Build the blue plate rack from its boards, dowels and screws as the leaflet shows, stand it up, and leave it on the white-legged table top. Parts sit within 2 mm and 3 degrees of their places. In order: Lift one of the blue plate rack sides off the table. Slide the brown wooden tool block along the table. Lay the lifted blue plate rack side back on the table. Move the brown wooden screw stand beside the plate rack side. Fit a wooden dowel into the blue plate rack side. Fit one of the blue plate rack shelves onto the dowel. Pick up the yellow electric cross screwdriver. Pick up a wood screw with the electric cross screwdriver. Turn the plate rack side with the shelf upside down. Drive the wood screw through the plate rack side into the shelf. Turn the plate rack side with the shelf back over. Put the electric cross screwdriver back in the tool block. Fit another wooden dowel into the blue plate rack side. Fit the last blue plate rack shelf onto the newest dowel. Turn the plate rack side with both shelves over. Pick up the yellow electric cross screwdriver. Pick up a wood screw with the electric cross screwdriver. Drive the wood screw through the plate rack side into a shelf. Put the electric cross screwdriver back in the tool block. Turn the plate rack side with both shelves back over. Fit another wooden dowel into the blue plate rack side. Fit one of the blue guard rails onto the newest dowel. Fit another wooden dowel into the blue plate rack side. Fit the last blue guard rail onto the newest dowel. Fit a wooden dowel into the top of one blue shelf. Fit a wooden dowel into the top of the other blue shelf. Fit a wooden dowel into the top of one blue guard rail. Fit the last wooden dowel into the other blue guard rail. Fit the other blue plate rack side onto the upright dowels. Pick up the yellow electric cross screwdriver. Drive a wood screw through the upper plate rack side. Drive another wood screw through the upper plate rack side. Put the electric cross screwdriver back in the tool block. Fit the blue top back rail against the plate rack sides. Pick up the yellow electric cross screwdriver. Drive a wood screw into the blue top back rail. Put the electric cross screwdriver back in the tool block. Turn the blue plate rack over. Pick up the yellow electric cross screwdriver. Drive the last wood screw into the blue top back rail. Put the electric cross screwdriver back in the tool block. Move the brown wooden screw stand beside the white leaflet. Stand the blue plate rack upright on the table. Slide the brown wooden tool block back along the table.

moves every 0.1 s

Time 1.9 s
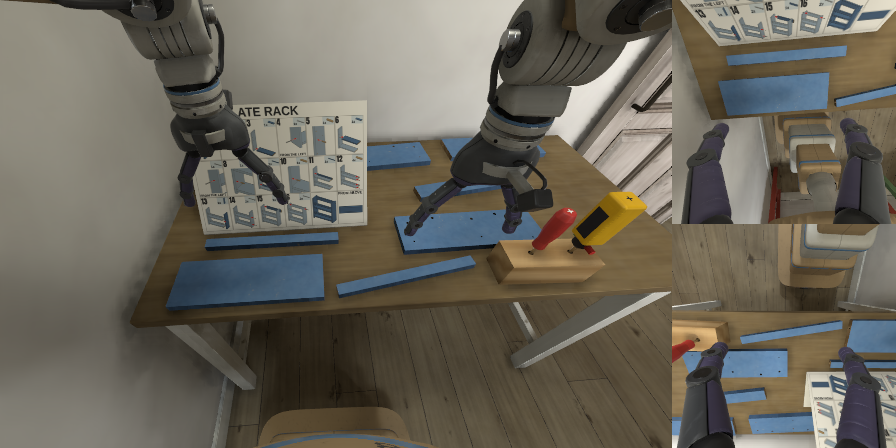C548 R548576316500600500400500497126t500426646i500574647e593494287 L461575330500600500600500503126t500575646i500426647e427493286

R500499499 L500499498t500499500i500501500
R503491499e499493495 Lt500495502i500507503
R508478499e500484485 L499499499t500481505i500530506
R516465499e503480479 Lt500494502i500509503
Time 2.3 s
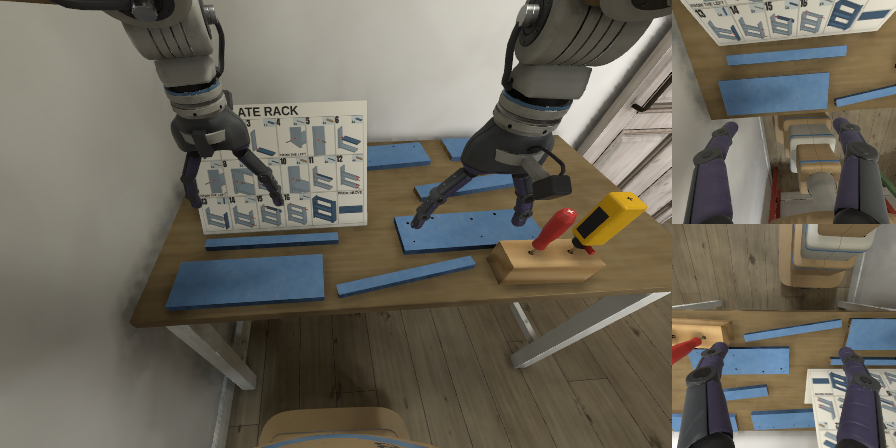C548 R550570316500600500400500496126t500426646i500574647e593490284 L461575330500600500600500503104t500563650i500442651e427493286

R523458499e502476473 Lt500482503i500529503
R525455500e499477473 Lt500507497i500487496
R524453501e494480476 Lt500494500i500511499
R507468500 Lt500512496i500481495
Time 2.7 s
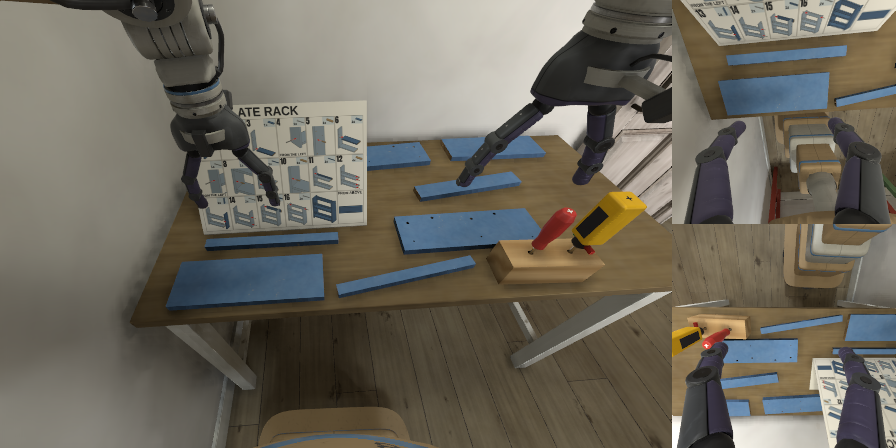C548 R560551317499600500400499497126t500426646i500574647e594481272 L461575330500600500600500503095t500560649i500448651e427493286

R481492499 Li500486496
R468509499 L499499499
R468516499
R479513498
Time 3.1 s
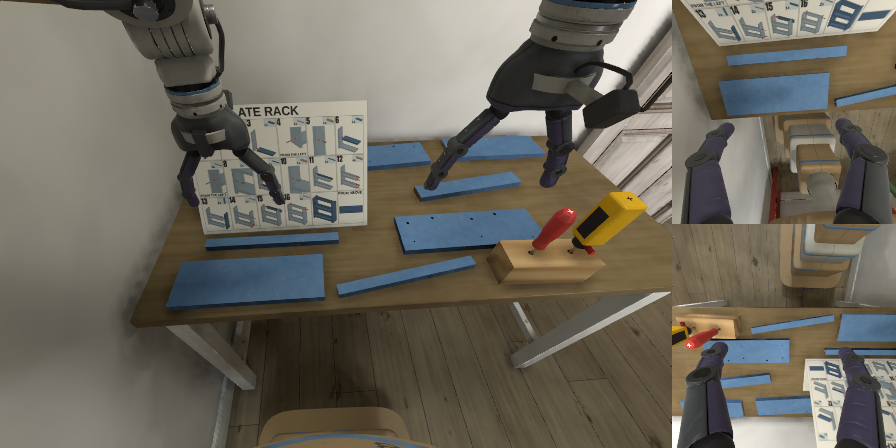C548 R550554317500600500400500497126t500426646i500574647e588481275 L461575330500600500600500503121t500569646i500432647e427493286

R491506497
hold
R500499498
hold
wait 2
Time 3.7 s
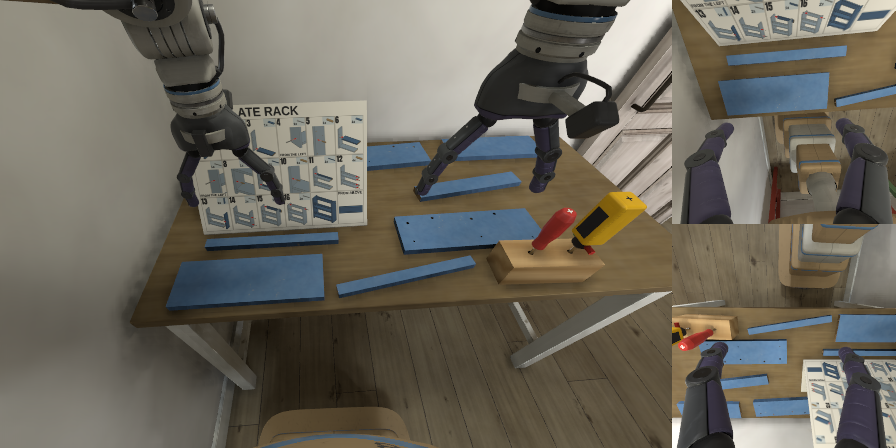C548 R547556317500600500400500497126t500426646i500574647e587482277 L461575330500600500600500503122t500570646i500432647e427493286

R500498498 L499498497
hold
R499498498
hold
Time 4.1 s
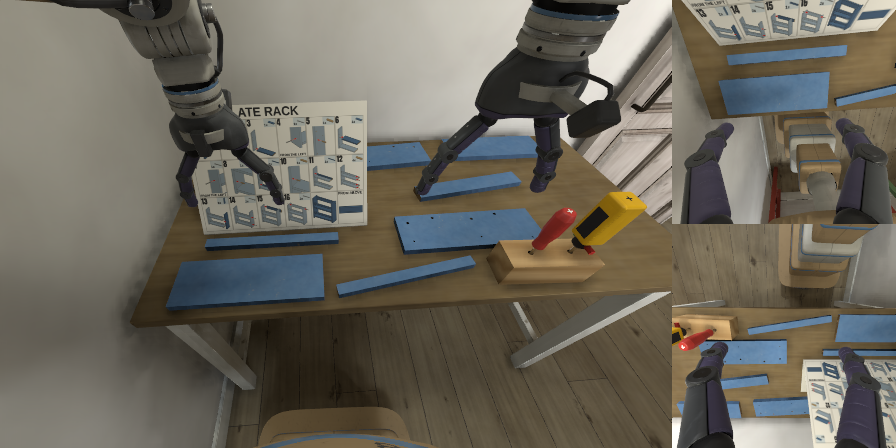C548 R547556317500600500400500497126t500426646i500574647e587482277 L461575330500600500600500503122t500570646i500432647e427493286

hold
hold
B501496500
B502488500
B504481501
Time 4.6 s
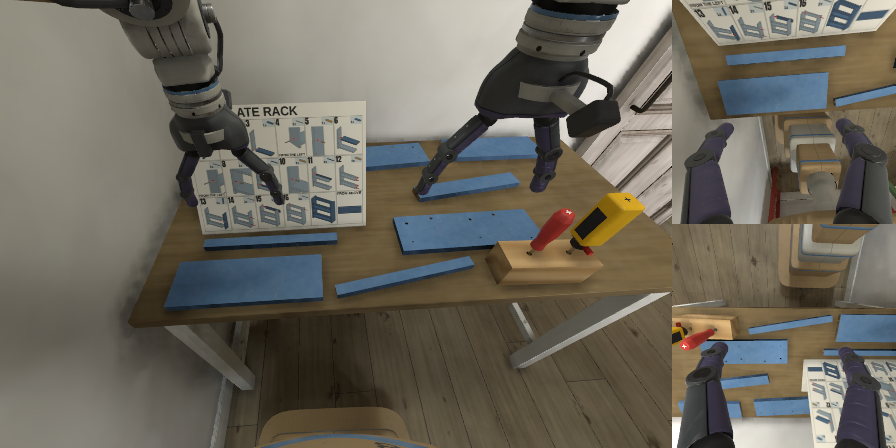C548 R548556317500600500400500497126t500426646i500574647e588482277 L461575330500600500600500503122t500570646i500432647e428493286

B505474501
B507466501
B508459501
B509454502
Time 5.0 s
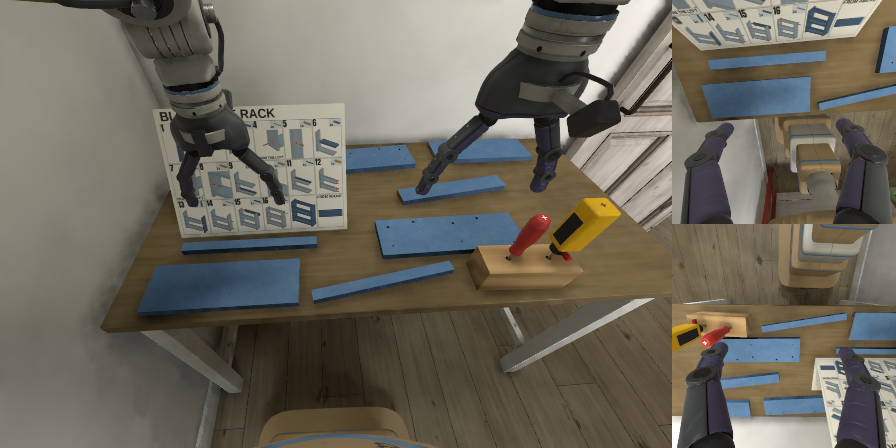C548 R548556317500600500400500497126t500426646i500574647e588482277 L461575330500600500600500503122t500570646i500432647e428493286

B511448502
B512442502
B512439502
B513436502
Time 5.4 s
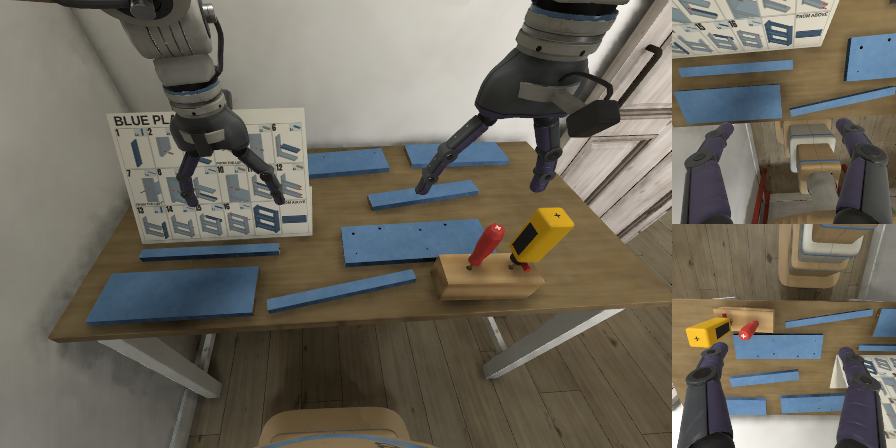C548 R547556317500600500400500497126t500426646i500574647e587482277 L461575330500600500600500503122t500570646i500432647e427493286

B514432502
B513431502
B514429502
B514430502
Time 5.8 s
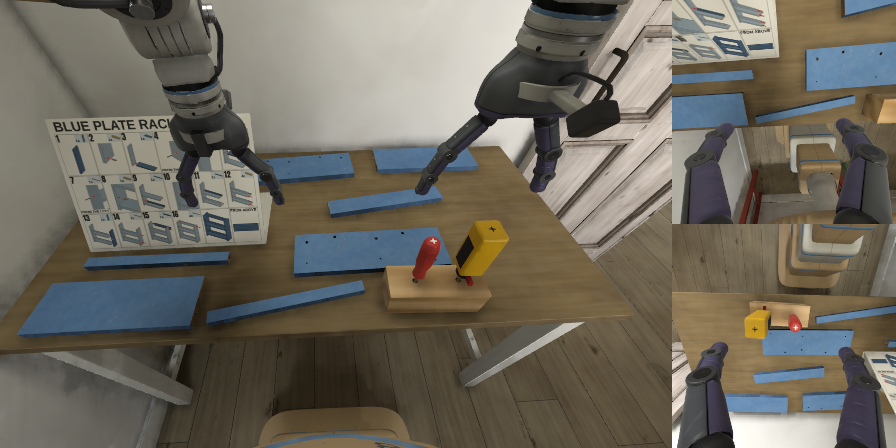C548 R547556317500600500400500497126t500426646i500574647e591482278 L461575330500600500600500503122t500570646i500432647e430493287

B514430503
R500499499 B514432503
B513435502
B512438502
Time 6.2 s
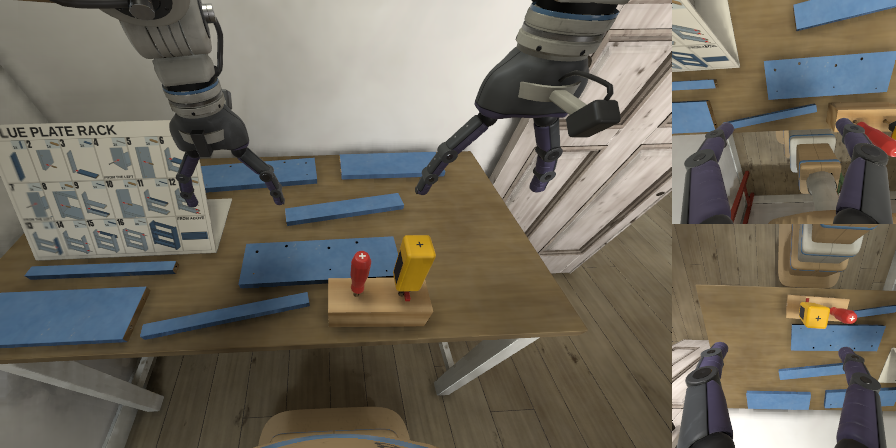C548 R547556317500600500400500497126t500426646i500574647e587482277 L461575330499600500600501503122t500570646i500432647e427493286

B512442502
B511446502
B509452501
B508458501
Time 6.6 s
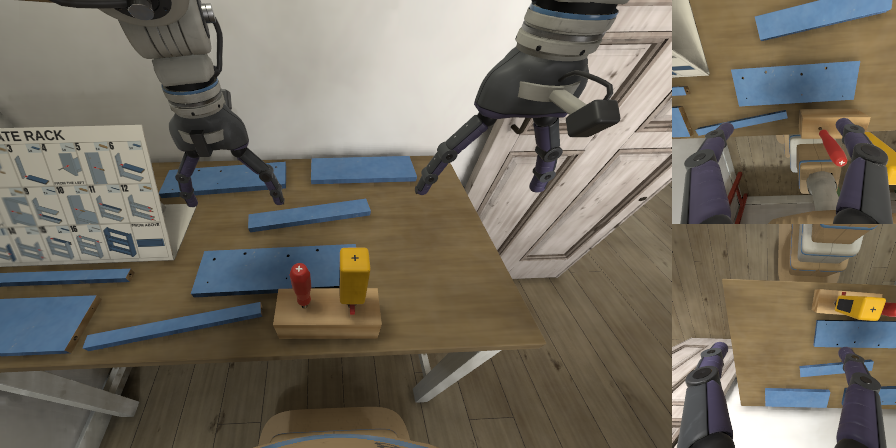C548 R547556317500600500400500497126t500426646i500574647e586482276 L461575330499600500600501503122t500570646i500432647e426493286

B507466501
B506472501
B504479501
B502487501
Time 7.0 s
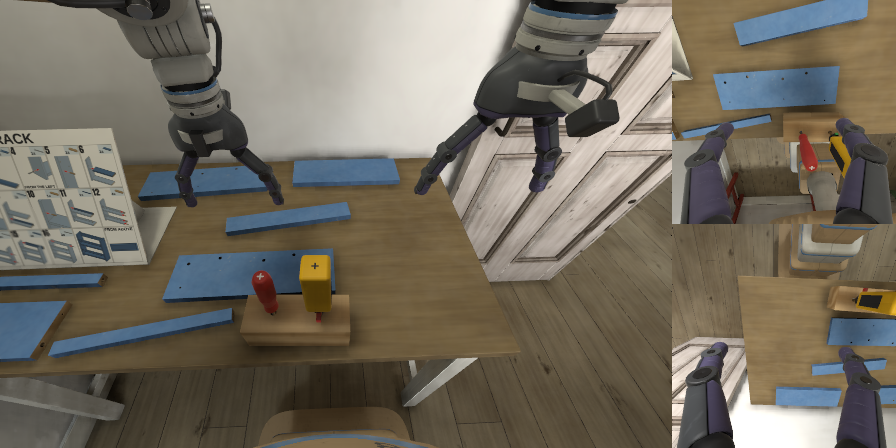C548 R547556317500600500400500497126t500426646i500574647e586482276 L461575330499600500600501503122t500570646i500432647e426493285

hold
hold
hold
hold
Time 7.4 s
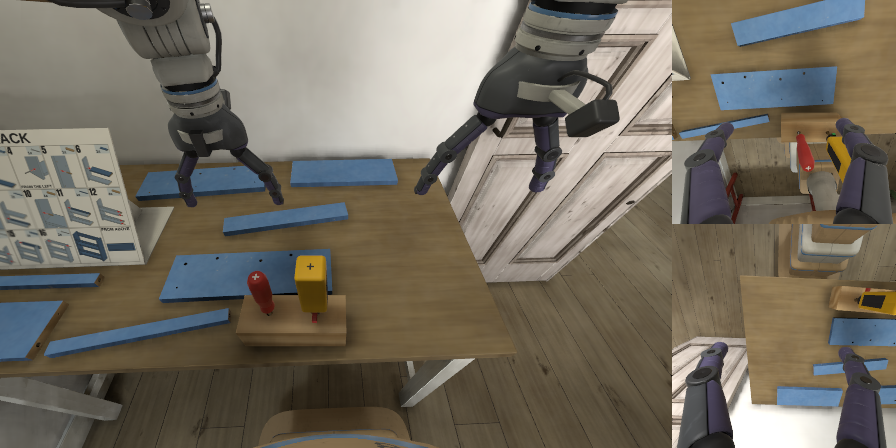C548 R547556317500600500400500496126t500426646i500574647e587482277 L461575330500600500600500503122t500570646i500432647e427493286

hold
hold
hold
hold
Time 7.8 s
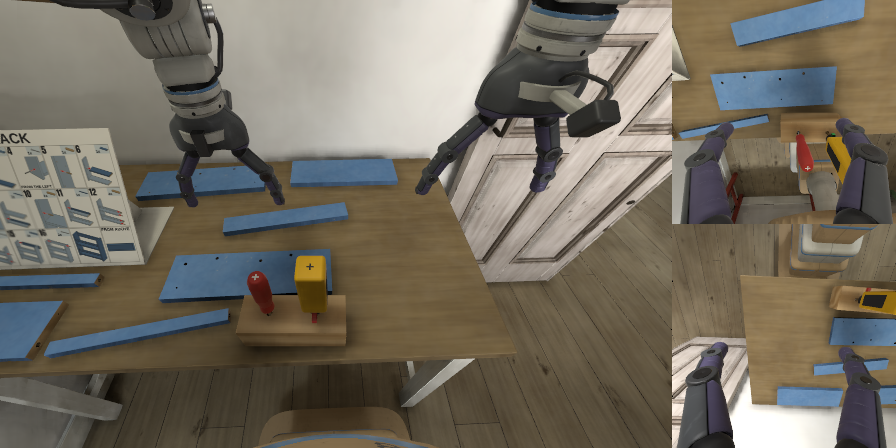C548 R547556317500600500400500497126t500426646i500574647e587482277 L461575330500600500600500503122t500570646i500432647e427493286

L497512499500487500500
L495526499500472500500
L493538499500461500500
L492543499500455500500
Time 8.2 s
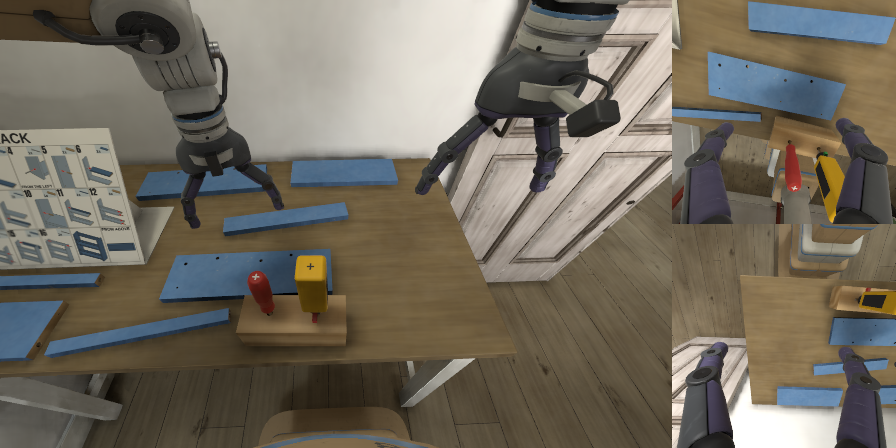C548 R547556317500600500400500497126t500426646i500574647e587482277 L460582330500600500595501531122t500570646i500432647e423500291

L492546499501452500500
L492546499501452500500
L492546499500452500500
L492545499500452500500
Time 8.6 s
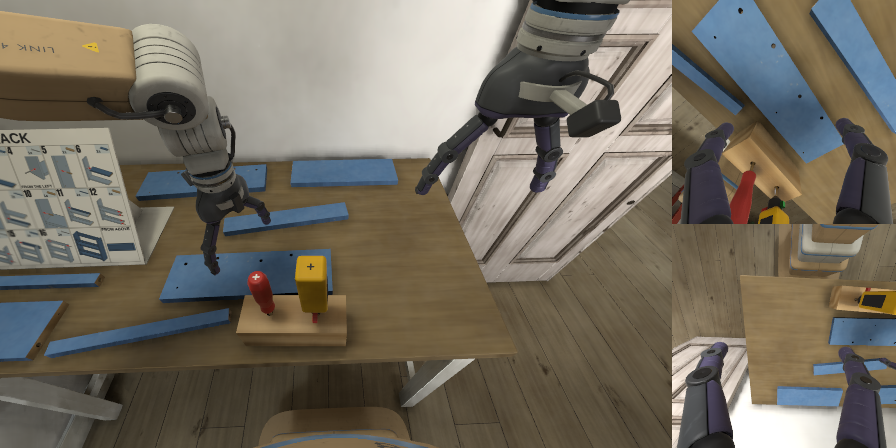C548 R547556317500600500400500497126t500426646i500574647e587482277 L456606330500600499543501590122t500570646i500431647e418516297

L493539499501458500500
L495531499501467500500
L497517498501481500500
hold
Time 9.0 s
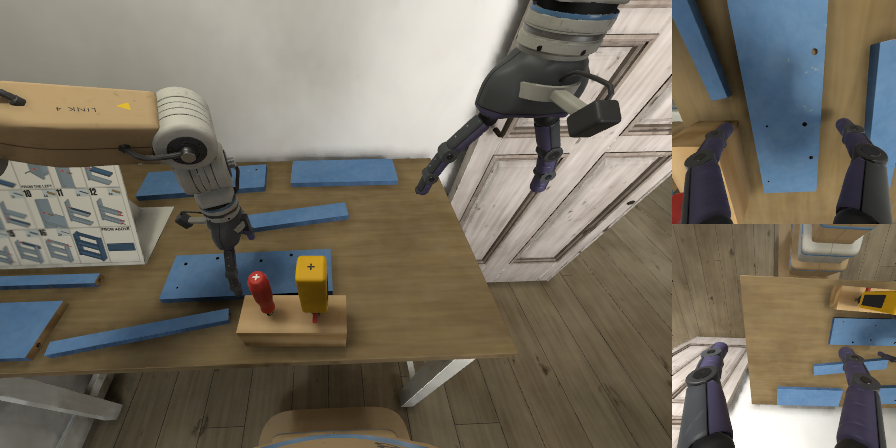C548 R547556317500600500400500497126t500426646i500574647e587482276 L454619330500600500497500600122t500570646i500431647e416527299

L500498498500499500500
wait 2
L500499499
hold
L501499499
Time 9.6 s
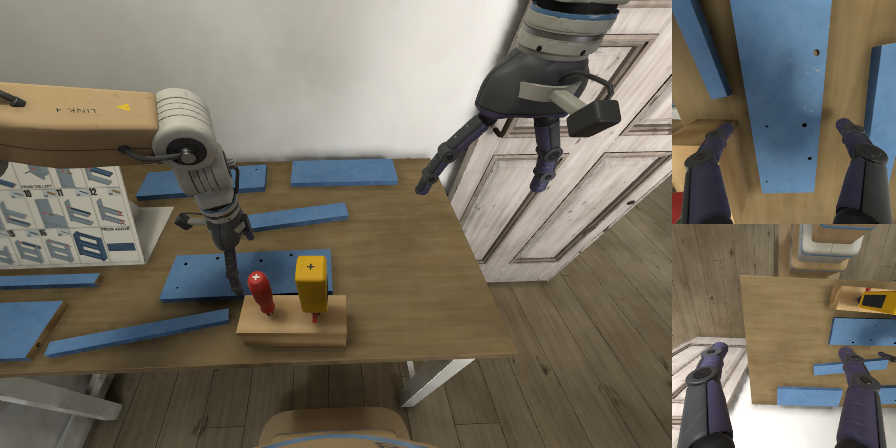C548 R547556317500600500400500497126t500426646i500574647e587482277 L454620330500600500495500600122t500570646i500431647e416528299

hold
hold
hold
L500510499
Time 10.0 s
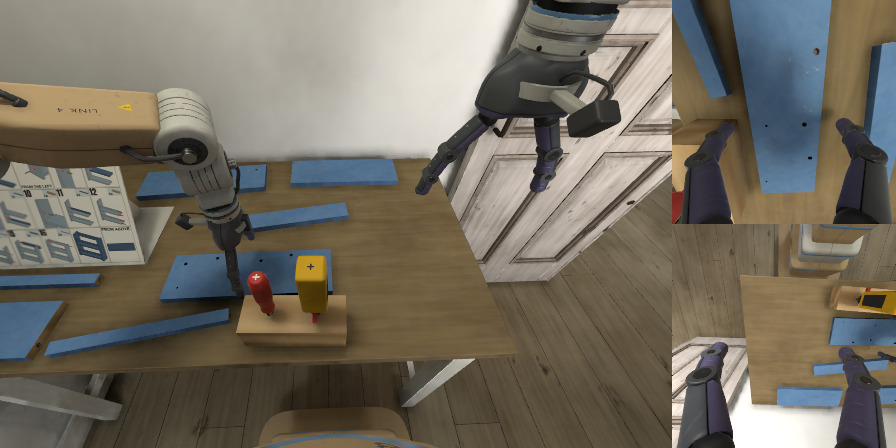C548 R547556317500600500400500497126t500426646i500574647e587482277 L454620330500600500495500600122t500570646i500431647e416528299

L501520500
L501521500e507511503
L500517499e505510502
L500513499e503510502
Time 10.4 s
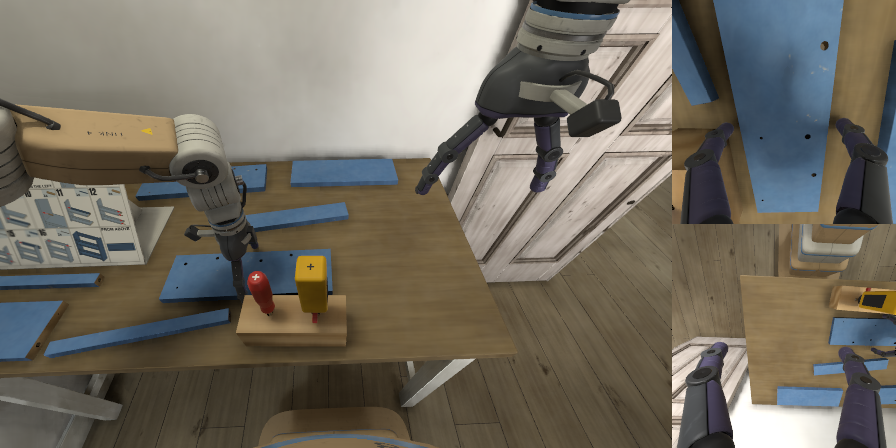C548 R547556317500600500400500497126t500426646i500574647e587481276 L454629331500600499495501600122t500570646i500431647e418532300

L500511499501500500500
L500506499
hold
hold
hold
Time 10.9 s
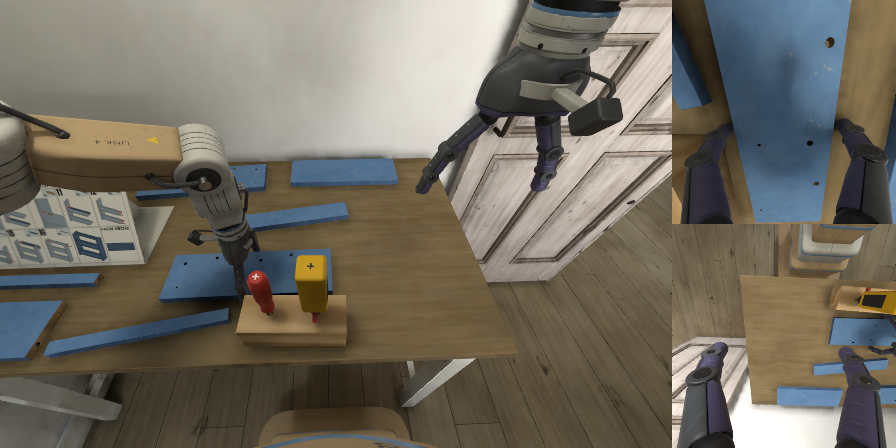C548 R547556317500600500400500497126t500426646i500574647e587481276 L454631331500600500495500600122t500570646i500431647e418534300

Lt500494500i500504500
hold
Li500504500
Lt500498500i500503500
Li500503500
Lt500498500i500503500
Lt500497500i500503500
Lt500498500i500498500
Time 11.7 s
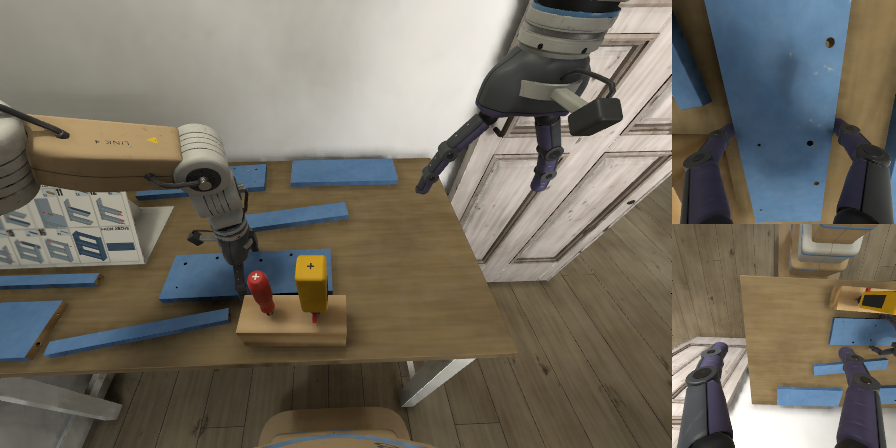C548 R547556317500600500400500497126t500426646i500574647e587481276 L454631331500600500495500600108t500563646i500438647e418534300

Lt500486502i500523502
Lt500468501i500549497
Lt500455496i500567486
hold
Lt500454494i500566485
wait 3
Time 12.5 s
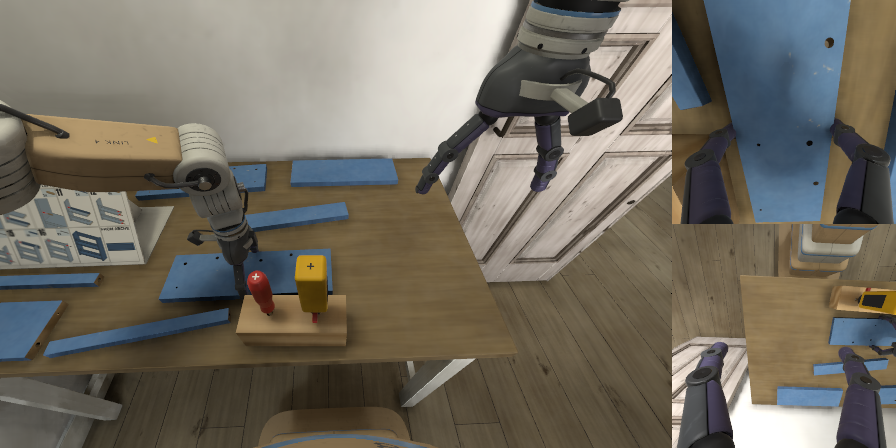C548 R547556317500600500400500497126t500426646i500574647e587481276 L454631331500600500495500600103t500559647i500440647e418534300

hold
R492510494497491504500t500512500i500488500 L500492498
R483522490493481508500 L500484498
R477530486491474513500t500510499i500490499 L500479500
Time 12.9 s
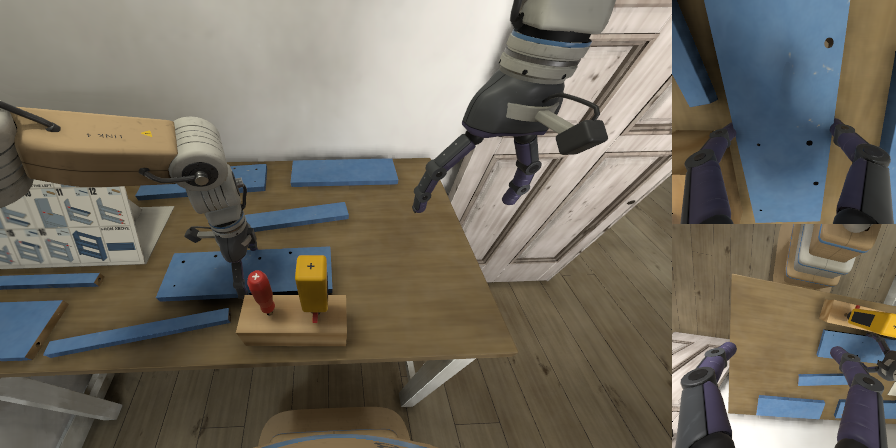C548 R544561315495600494402494483112t500435647i500564647e589484280 L454629330500600500495500600103t500559647i500440647e417533300

R474532482491472517500t500507499i500491499 L499477499
R475531479492471520500t500506500i500496500 L495472496
R477527480494472522500t500502500i500499500 L490465493
R479524480496474524500t500505502i500483501e521531515 L485456494
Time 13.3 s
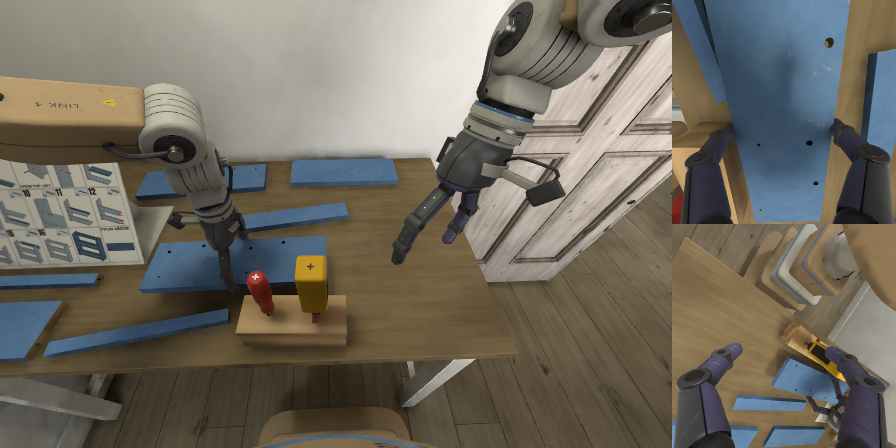C548 R532574306475594476422466447098t500443646i500557647e596497288 L452618329500600501495499600103t500559647i500440647e413526298

R481521481498476527500t500499500i500498500e524533511 L482448497e488464488
R485519484501480528500t500506500i500490500e528535506 L482444501e493460486
R491518487504483529500t500500499i500506499 L482445502e497460483
R498518490508486530500 L481443500e498461481
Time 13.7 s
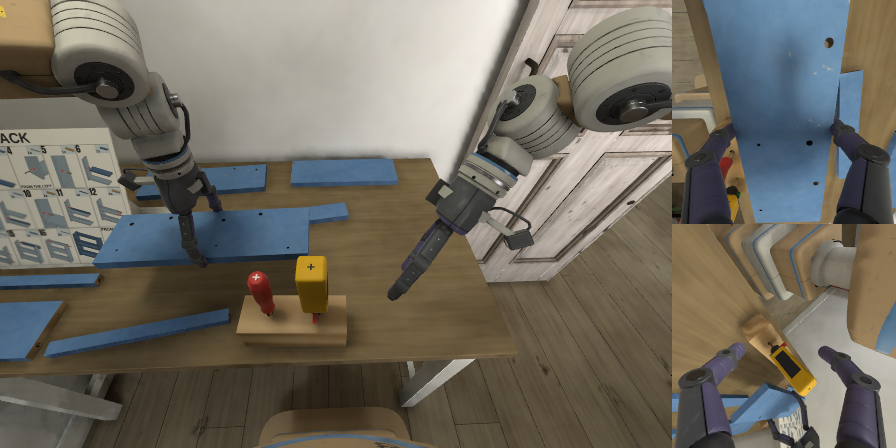C548 R525584299446576464467442426088t500446646i500551647e607511291 L443593330500600501495499600103t500559647i500440647e408509291

R505520493512490529500 L481445495e499463479
R516526496517493527500 L481446487e496463474
R527531498521496523500 L481451478e491469472
R538534497524499516500e542536460 L482457467e486472467
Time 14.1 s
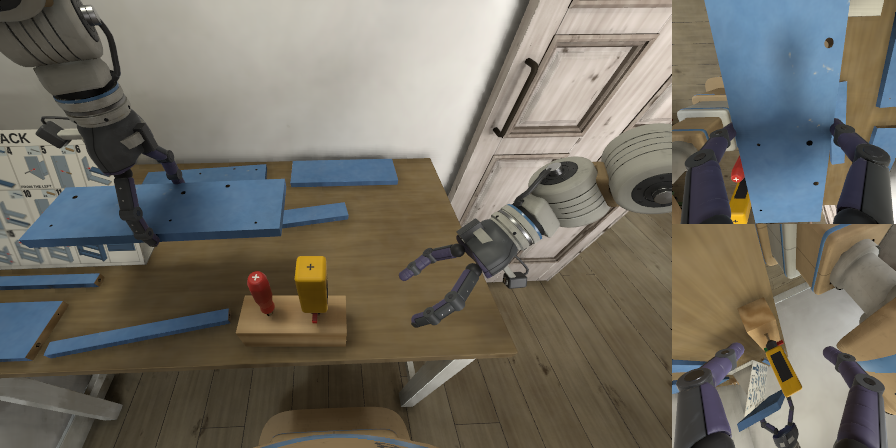C548 R532596298424560476494457410093t500444646i500554646e624527282 L435572323500600501495499600103t500559647i500440647e404494280

R544536495525500508500e538532454 L484465458e481477465
R548535492525499500500e530525454 L488476457e480486470
R546531490522497494500 L491485464e484493478
R541526490518496491500 L494492479e492497488
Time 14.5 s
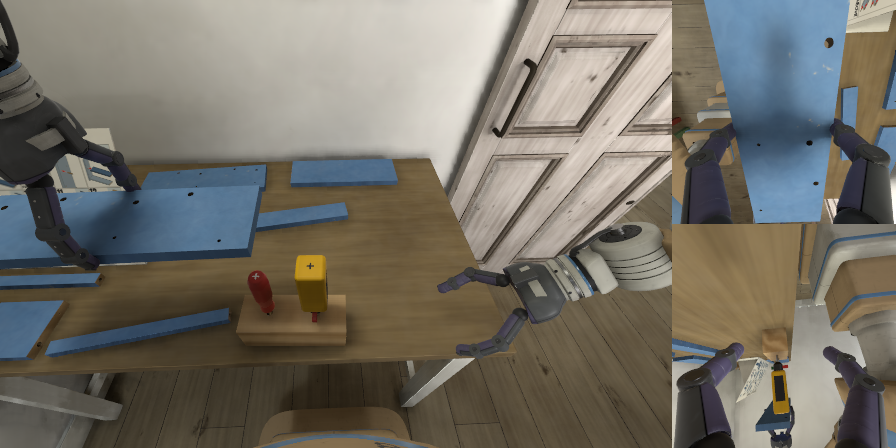C548 R552611296425566496497490401093t500444646i500555646e638538263 L430563308500600501494499600103t500559647i500440647e394488266

R532518491514496491500 Le500499498
R519510494508497494500
hold
hold
